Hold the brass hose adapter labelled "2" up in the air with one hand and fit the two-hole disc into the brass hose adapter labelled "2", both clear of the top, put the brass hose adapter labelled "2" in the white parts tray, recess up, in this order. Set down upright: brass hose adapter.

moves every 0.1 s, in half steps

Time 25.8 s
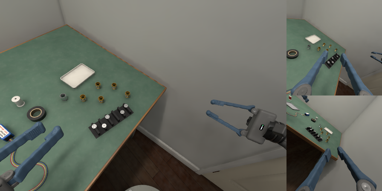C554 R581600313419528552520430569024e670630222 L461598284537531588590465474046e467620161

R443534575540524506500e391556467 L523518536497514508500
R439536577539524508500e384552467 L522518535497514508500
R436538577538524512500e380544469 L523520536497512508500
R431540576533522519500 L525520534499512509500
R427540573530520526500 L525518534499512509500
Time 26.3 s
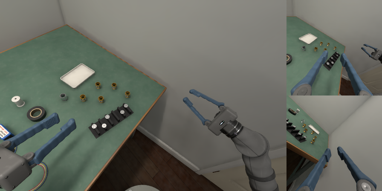C554 R565608331429501571538416539024e646641216 L467603292545535582589470465046e459620167

R429534560520516534500 L522520535499512509500
R437528544511510540500 L525520534497512508500
R450518526499504543500 L525520534497512508500
R462512512492500543500 L525520534497512508500
R476510500486496541500 L526520533499510509500
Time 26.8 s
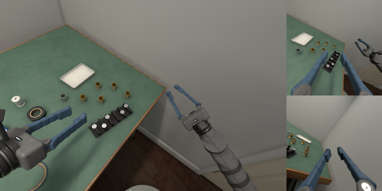C554 R552612338436478574563430534024e642641222 L472607300550539577587475457046e451618175

R486510492484494540500 L526520533499510509500
R493506485481492541500 L526520533500510507500
R493500478481492541500 L523520533500510507500
R493496478480492539500 L524520532500510507500
R496496478480494539500 L526520533500510507500
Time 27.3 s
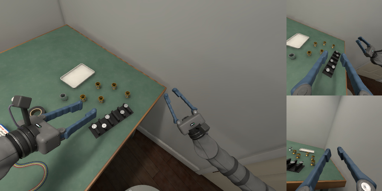C554 R551613335440470574578458546024e654634233 L478612308553543573584480450046e446618183

R496496478478496538500 L526520533498510506500
R498496479475498539500 L526520533501510506500
R499496484474500538500 L525520534501510506500
R498500489471502534500 L525520534501510506500e492504543
R493504495469504530500 L525520534501510506500
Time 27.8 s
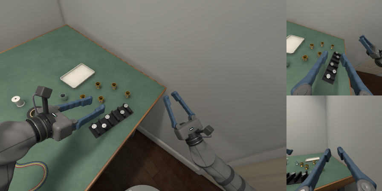C554 R550613331447469579585488552024e648638226 L483616314557545569581483444046e442617192

R493508500466508527500 L526520533501510506500
R488512506463510525500 L523520533503508507500
R485516511461510521500 L523520533503508507500
R477522515459508513500 L523520533503508507500
R468528517457504506500 L525522534503508507500
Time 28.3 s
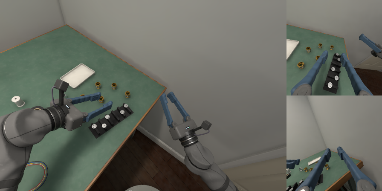C554 R547616333458487590588519544024e635642218 L489621323560547565577488438046e441618201

R463530518455502498500 L525522534503508507500
R456532513455498491500 L523520533503508507500
R453530508458492483500 L522520535503508507500
R451528500463486476500 L523520533504508505500
R455526498466482471500 L523522533504510505500
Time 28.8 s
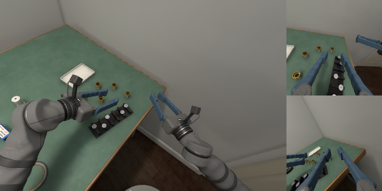C554 R538622335456515588588524540024e633639233 L493625330561548563574493433046e440618210

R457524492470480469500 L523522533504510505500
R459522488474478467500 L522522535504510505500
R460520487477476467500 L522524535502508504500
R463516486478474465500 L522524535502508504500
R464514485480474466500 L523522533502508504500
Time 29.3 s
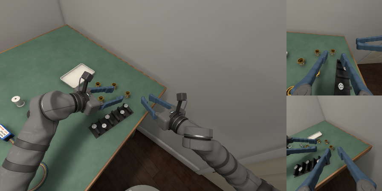C554 R529627333450545574585509553024e630632249 L499631338564549559569497427046e442618219

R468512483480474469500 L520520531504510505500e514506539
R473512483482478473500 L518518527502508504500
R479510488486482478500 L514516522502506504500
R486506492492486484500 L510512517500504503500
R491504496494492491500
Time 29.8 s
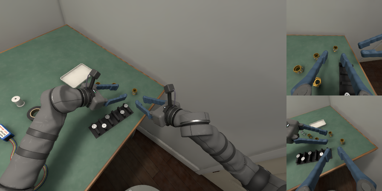C554 R524629330449561561577500564024e626626259 L502634343566550556565500424046e444619226

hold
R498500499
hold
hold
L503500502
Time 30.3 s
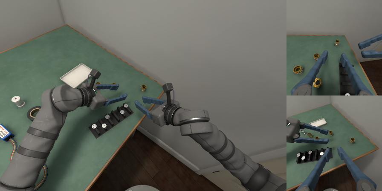C554 R523629330449562560576500564024e625625261 L502634344566550556564500424046e444619227

L513502509
L529506518501500498500
L549508532
L564512541502498497500
L573512549
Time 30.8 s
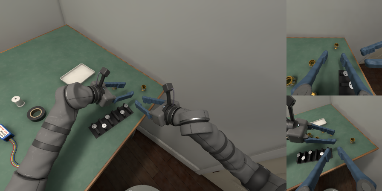C554 R523629330449562560577500564024e625625260 L510636348567549556565500424046e449621232

L576516549502498497500e561526545
L568524546
L558532539501498498500
L541538529
L526536518
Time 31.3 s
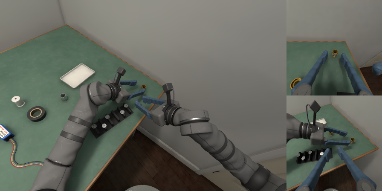C554 R523629330449562560577500564024e625625260 L524642358567547557565499424046e460626241

L515534510
L509526509
L505518506
hold
hold
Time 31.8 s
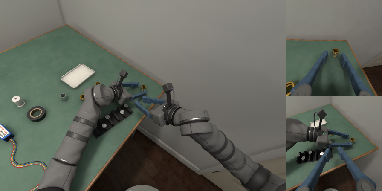C554 R523629330449562560576500564024e625625260 L526646360567547558566499424046e463627242

L500502500
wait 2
L504500501500514500500
L509500504500528500500
L511500505500538500500
L511500505500540500500
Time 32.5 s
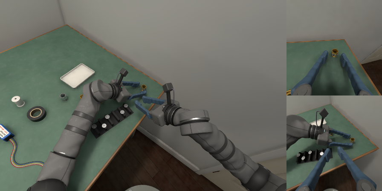C554 R523629330449562560577500564024e625625260 L527647360574547549555500417046e462624247

L509498504500540500500
L509498504500540500500
L510498502500540500500
L512500504500542500500
L511500505500542500500
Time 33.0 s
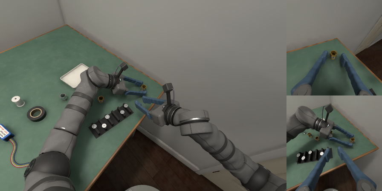C554 R523629330449562560577500564024e625625260 L530647361585547524527500404046e463614263

L509500504500542500500
L509500504500540500500
L509498504500538500500
L505498503500526503500
hold
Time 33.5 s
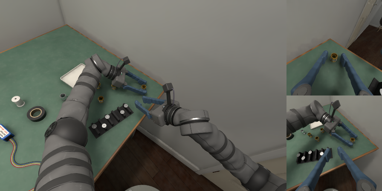C554 R523629330449562560577500564024e625625260 L532647362589546499499500400046e473600281

hold
L500500500500500500500
R500500500 L500500500
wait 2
L500500500500500500472
hold
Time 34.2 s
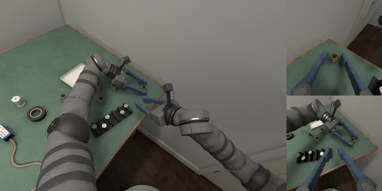C554 R523629330449562560576500564024e625625260 L532647362588547498497500400046e473599282

hold
hold
hold
hold
hold
L500500500500500500492
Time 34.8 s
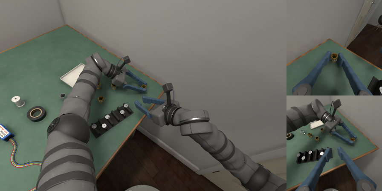C554 R523629330449562560576500564024e625625260 L532647362588547498497500400023e473599282

hold
hold
L500494500
L500482500
L497460500
L497436500500498500500
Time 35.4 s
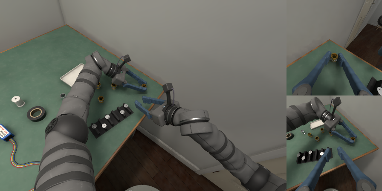C554 R523629330449562560576500564024e625625260 L532644362588547498498500400023e472599281

L490428500500492500500e462506478
L480436501498482499500
R488498499e487502498 L469454503498474499500
R470494498500498500500e470498501 L459466503500466497500
R448494498500496500500 L456474503501462498500
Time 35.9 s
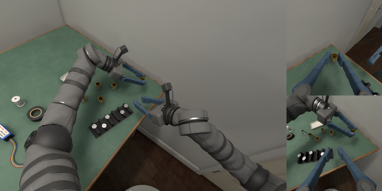C554 R521628329449562560576500565024e623625260 L527631363588547510512499401023e462603273

R435498498500496500500 L452480503501458498500
R441508500500496500500 L452482503501456498500
R462516502 L449484503501456498500
R485518504 L449484503500456500500
R495514504 L449484503500458500500
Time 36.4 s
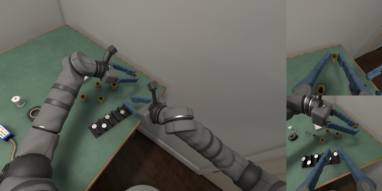C554 R511630330448562558575500567024e616623262 L516627363580547538543500410023e452611257

R499508502 L447484502500456500500e481528437
L447486502500456500500
L447486502501456498500
L447484502501456498500
L457486502500464500500
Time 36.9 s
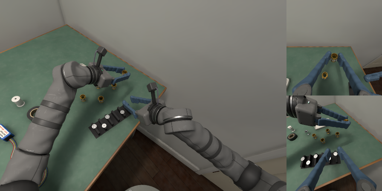C554 R511631330447562558574500567024e616624262 L504624363563547562570500429023e448616244

hold
L492498501500492500500
hold
hold
hold
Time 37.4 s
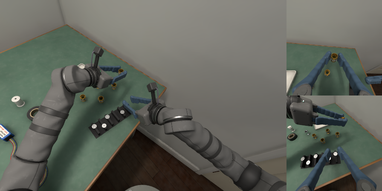C554 R511631330447562559575500567024e616624262 L501623364557547568577500436023e448617241

R497510505
R492520511
R487534518500502500500
R483540520
R486540517e490504493
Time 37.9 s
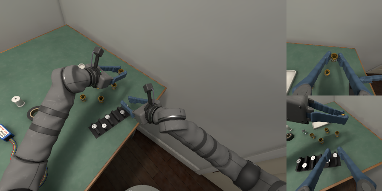C554 R509637333448562559575500566024e615623262 L501623364557547568577500436023e448617241

R490534510
R497528505
R499522502
R500514500
R500508500
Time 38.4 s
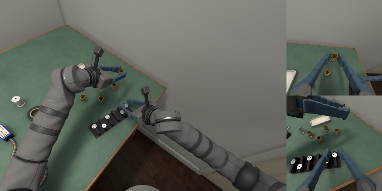C554 R508642334448562559575500566024e615624261 L501623364557547568577500436023e448617241

hold
hold
hold
R500500500500500500491
hold
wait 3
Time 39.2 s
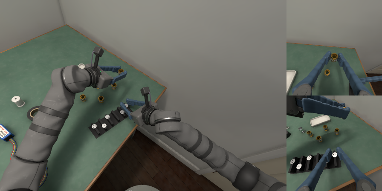C554 R508643334448562559575500566017e615624261 L501623364557547568577500436023e448617241

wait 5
R500498500
R501488498
R501472498
R502448501
R501426508
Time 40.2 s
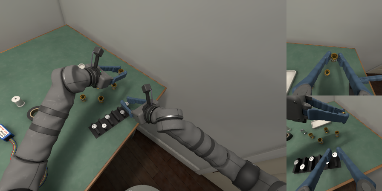C554 R508637334448562559575500566017e614623262 L501623364557547568577500436023e448617241

R499412522500496500500e485468536
R499408536500492497500e482456546
R498410552500490497500
R498418562497488498500
R495434573497486498500
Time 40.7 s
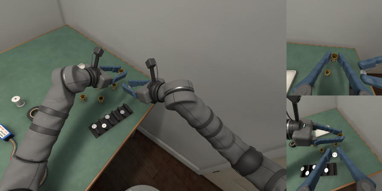C554 R508618344445563555571500571017e611613272 L501623364557547568577500436023e448617241

R495448577497484498500
R497466571498486499500
R498480555498490499500e492460526
R499490533500494500500
R497496518
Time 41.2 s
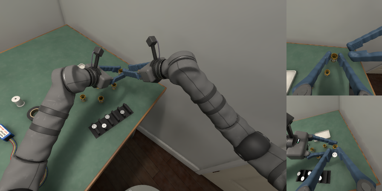C554 R507612356442565549564500577017e609602281 L501623364557547568577500436023e448617241

hold
hold
hold
R484502516
R469504530e475466514
R458506539e471448524
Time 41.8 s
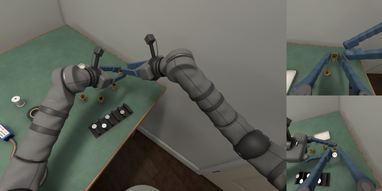C554 R504612359441564549564500577017e607599282 L501623364557547568577500436023e448617241

R459508537e476444524
R470512528e483456520
R482516519e492472511
R491518509
R497516505
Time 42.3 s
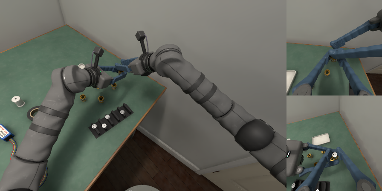C554 R498614365442564549564500576017e603590286 L501623364557547568577500436023e448617241

R499512502
R500508500
hold
R500502500
hold
hold
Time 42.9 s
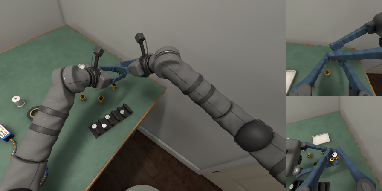C554 R498616365441564549564500576017e603591286 L501623364557547568577500436023e448617241

R498502499
R500506497
hold
R501506498
R500502500
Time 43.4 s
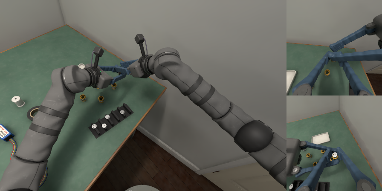C554 R498617365441564549564500576017e603592285 L501623364557547568577500436023e448617241

R500502500500500500506
hold
hold
hold
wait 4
R498498499
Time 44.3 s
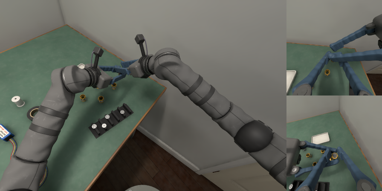C554 R498617365442564550565500576023e603592285 L501623364557547568577500436023e448617241

R501482498
R506466492
R524458480
R540464467
R547474465
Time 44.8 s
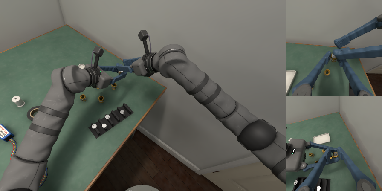C554 R501611361442564550565500576023e608592286 L501623364557547568577500436023e448617241

R539482469
R524490480
hold
hold
hold
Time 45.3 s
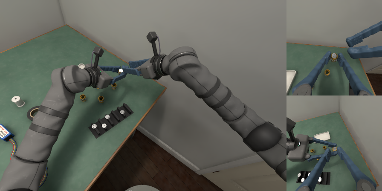C554 R506609357441564550564500576023e614594286 L501623364557547568577500436023e448617241

R497506525
R493514549
R489520568
R489522568
R489526558
